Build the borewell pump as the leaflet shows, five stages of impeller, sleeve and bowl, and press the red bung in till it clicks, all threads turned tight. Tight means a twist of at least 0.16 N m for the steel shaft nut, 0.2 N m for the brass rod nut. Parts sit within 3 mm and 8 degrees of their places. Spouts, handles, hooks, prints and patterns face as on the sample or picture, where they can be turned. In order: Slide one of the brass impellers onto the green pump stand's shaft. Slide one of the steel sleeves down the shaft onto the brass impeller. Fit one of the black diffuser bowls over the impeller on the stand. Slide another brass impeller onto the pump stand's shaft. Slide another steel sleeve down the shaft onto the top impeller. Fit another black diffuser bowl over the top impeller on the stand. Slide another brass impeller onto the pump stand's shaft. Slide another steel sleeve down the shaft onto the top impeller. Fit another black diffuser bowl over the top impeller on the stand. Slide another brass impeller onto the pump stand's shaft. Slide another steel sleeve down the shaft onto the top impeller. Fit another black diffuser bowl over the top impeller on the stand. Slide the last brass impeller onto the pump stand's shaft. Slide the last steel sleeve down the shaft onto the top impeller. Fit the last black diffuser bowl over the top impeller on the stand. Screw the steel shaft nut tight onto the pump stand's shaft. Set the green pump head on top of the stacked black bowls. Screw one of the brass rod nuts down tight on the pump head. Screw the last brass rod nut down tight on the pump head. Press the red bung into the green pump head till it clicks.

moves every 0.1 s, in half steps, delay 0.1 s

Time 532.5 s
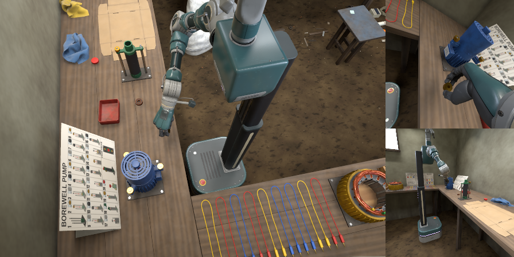C565 R480782380499600500467500405016t515531624i524561626m506563625r490543556l478542551e496721484

R501454490499460498500
R499452491500460500500i497487495
R499452491500460500500
R498452492500460500500
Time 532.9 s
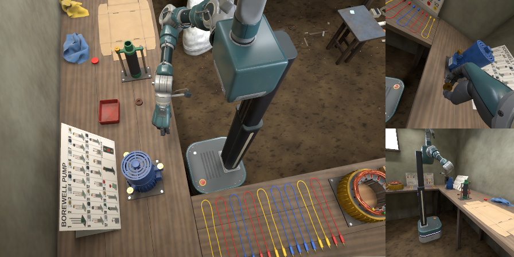C565 R480773379500600500496500400016t516531624i524561626m506563625r490543556l478542551e485713484

R498450492500460500500
R497448495500460500500
R497446495499460498500
R495446496501460497500
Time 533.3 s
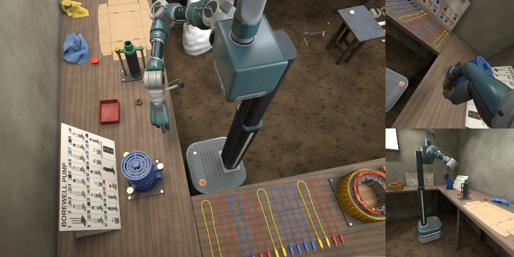C565 R479762378500600500524500403016t516531624i524562626m506563625r490543556l478542551e476706481

R493444497500458500500
R492444498500458500500
R492442498500460500500
R491442501502462499500
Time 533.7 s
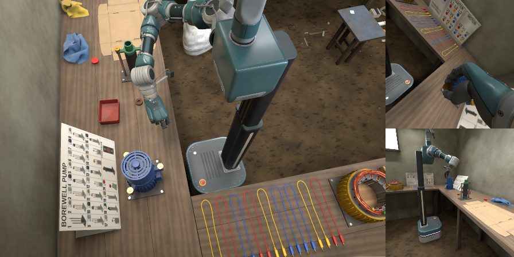C565 R477751378500600500551500414016t516531624i524562626m506563625r490543556l478542551e469700477

R489442502500462500500
R491448501500466500500
R494458501500474500500
R496472500500482500500
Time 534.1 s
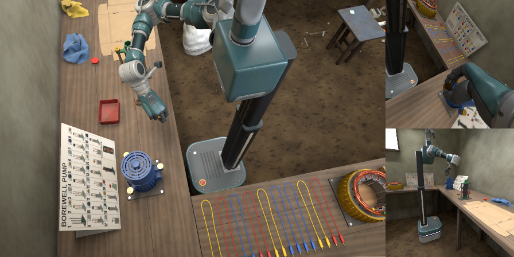C565 R474740378500600499570500429016t516531624i524562626m506563625r490543556l478542551e465695473

R498482501502490499500t501521493m500490496
R500492500502496499500
hold
R503500498
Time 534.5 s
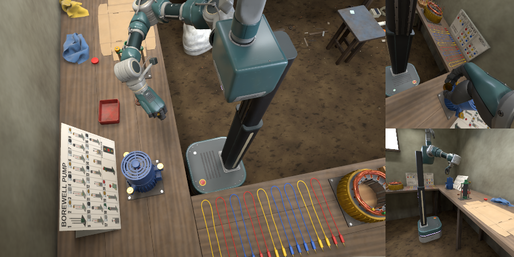C565 R474738379500600500574500432016t514531624i524561625m506563625r490543556l478542551e464694472

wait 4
R503500498
Rt503522492
hold
hold
B500499500
B499495502
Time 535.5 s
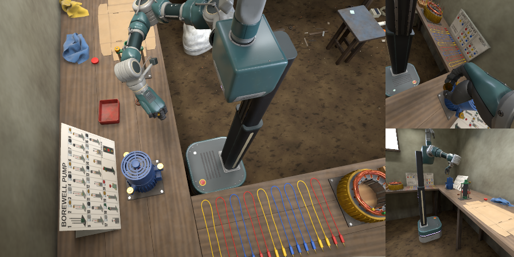C565 R474738379500600500573500432016t514531624i524561625m506563625r490543556l478542551e464695472

B499490503
B498484505
B497479506
B496474508
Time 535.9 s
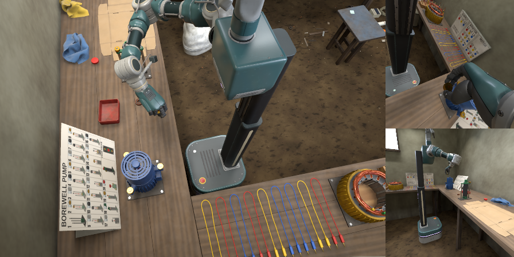C565 R473738383500600500574500433016t514531624i524561625m506563625r490543556l478542551e462694477

B496469509
B495465511
B495461512
B494457514
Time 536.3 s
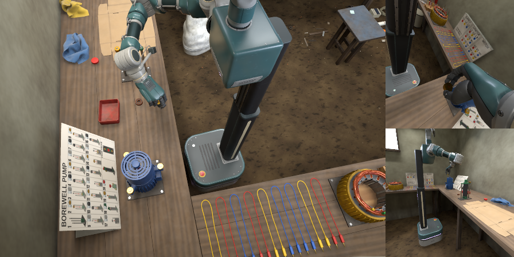C565 R472738395500600500576500435016t514531624i524561625m506563625r490543556l478542551e458695488

B494453514
B494451515
B494449516
B493447517
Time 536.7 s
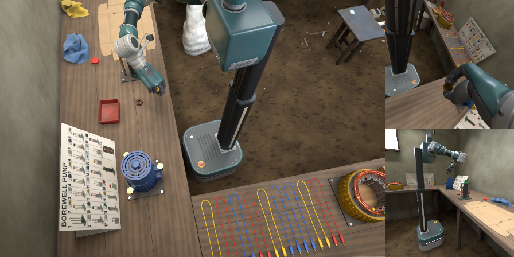C565 R470738412500600500579500439016t514531624i524561625m506563625r490543556l478542551e452695504

B492444517
B492443517
B493443517
B493444518
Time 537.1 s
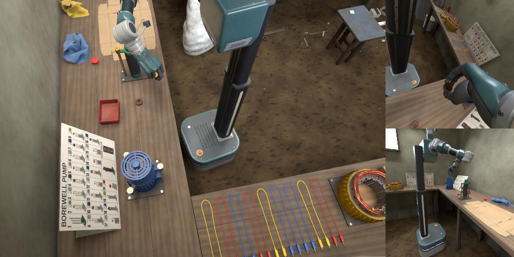C565 R467738431500600500582500443016t514531624i524561625m506563625r490543556l478542551e444695522

B493444517
B493445517
B493446516
B494449516
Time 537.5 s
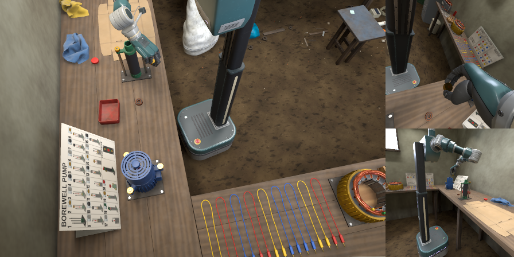C565 R462738449500600500585500447016t514531624i524561625m506563625r490543556l478542551e435695539

B494451515
B494454515
B494457514
B495462512
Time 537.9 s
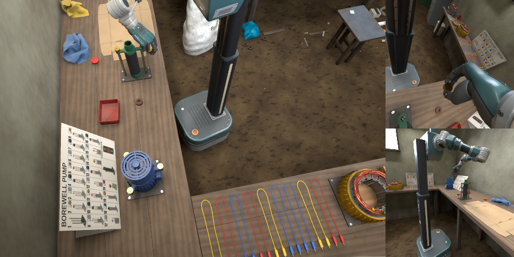C565 R458738464500600500587500451016t514531624i524561625m506563625r490543556l478542551e427695553

B495466510
B496470509
B497475508
B498480506
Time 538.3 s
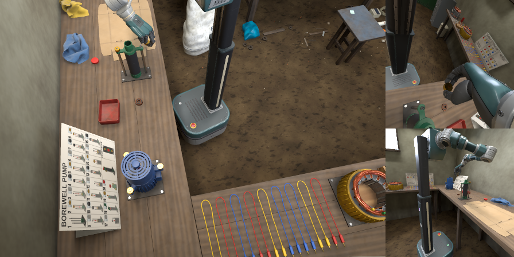C565 R455738475500600500588500453016t514531624i524561625m506563625r490543556l478542551e421695562

B498486504
B498491503
B499496502
Rt504522492m500489495
